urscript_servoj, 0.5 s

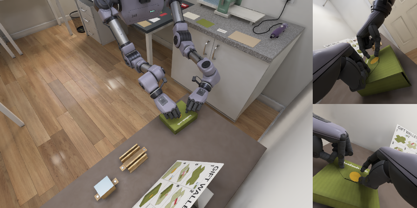R joints 32 -10 83 7 -59 -1, 700 -134 57, 30 27 -91, 94 7 33, 5, tips 15 32 124, 22 60 126, 5 44 74, -11 40 66, -27 38 60. L joints 50 -14 48 52 -62 -68, 704 -62 48, 23 -48 -85, -36 77 -53, 0, tips 21 -44 80, 20 -46 124, 5 -44 75, -11 -40 66, -27 -37 60. Torso joints 443. Base. Camera 1095 -438 765, -56 28 -78, 47 88 -2
servoj([0.5517, -0.1791, 1.4450, 0.1182, -1.0283, -0.0222]) # right
rq_move(242) # right
set_thumb([0.015, 0.032, 0.124]) # right
set_index([0.022, 0.060, 0.126]) # right
set_middle([0.005, 0.044, 0.074]) # right
set_ring([-0.011, 0.040, 0.066]) # right
set_little([-0.027, 0.038, 0.060]) # right
servoj([0.8756, -0.2357, 0.8377, 0.9053, -1.0855, -1.1787]) # left
rq_move(255) # left
set_thumb([0.021, -0.044, 0.080]) # left
set_index([0.020, -0.046, 0.124]) # left
set_middle([0.005, -0.044, 0.075]) # left
set_ring([-0.011, -0.040, 0.066]) # left
set_little([-0.027, -0.037, 0.060]) # left
set_torso([0.443])
set_base([0.000, 0.000, 0.0000])

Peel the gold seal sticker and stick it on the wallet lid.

servoj([0.5578, -0.1813, 1.4481, 0.1150, -1.0363, -0.0195]) # right
set_index([0.021, 0.060, 0.126]) # right
set_ring([-0.011, 0.040, 0.065]) # right
set_little([-0.027, 0.037, 0.059]) # right
servoj([0.8728, -0.2351, 0.8387, 0.9039, -1.0873, -1.1795]) # left
set_thumb([0.021, -0.044, 0.081]) # left
set_index([0.020, -0.047, 0.124]) # left
set_middle([0.005, -0.043, 0.075]) # left
set_base([0.000, 0.000, 0.0002])
